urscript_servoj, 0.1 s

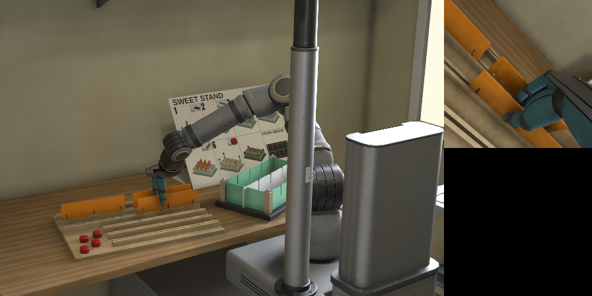R joints -156 -45 -115 108 -92 54 94, 510 188 904, 0 0 -100, 99 -12 0, 6, tips 13 29 105, 17 48 106, 4 47 106. Torso joints 530. Base. Camera -1020 942 1597, 81 -50 -30, -53 -85 0
servoj([-2.7280, -0.7826, -1.9995, 1.8856, -1.5981, 0.9475, 1.6373])
rq_move(237)
set_thumb([0.013, 0.029, 0.105])
set_index([0.017, 0.048, 0.106])
set_middle([0.004, 0.047, 0.106])
set_torso([0.530])
set_base([0.000, 0.000, 0.0000])

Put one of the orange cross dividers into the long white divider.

servoj([-2.7302, -0.7858, -2.0001, 1.8840, -1.6007, 0.9478, 1.6383])
rq_move(255)
set_thumb([0.013, 0.034, 0.105])
set_index([0.018, 0.042, 0.106])
set_middle([0.004, 0.043, 0.106])
set_base([0.000, 0.000, 0.0002])
